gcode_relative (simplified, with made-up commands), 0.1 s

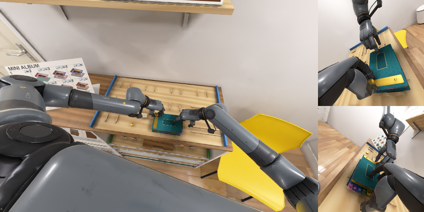R 456 -12 58, 0 15 -99, -1 99 15, 47, tips 17 3 123, 27 89 125, 6 44 75, -13 40 67. L 455 151 68, 0 0 -100, -55 83 0, 14, tips 17 -31 123, 25 -61 124, 6 -62 123, -13 -40 60. Base. Head 19 56. Camera 116 23 704, 53 18 -83, 32 -95 0

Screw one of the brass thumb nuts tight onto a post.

T1 G91 G1 X0.0 Y0.0 Z0.0 A0.0 B0.0 C0.0 S45.1
T2 G91 G1 X0.3 Y1.0 Z-0.1 A0.0 B0.0 C-5.6 S0.4
T2 M100 (thumb) 0.5 -2.0 -0.6
T2 M100 (index) -0.5 1.0 -0.1
T2 M100 (ring) 0.0 -1.0 -1.0
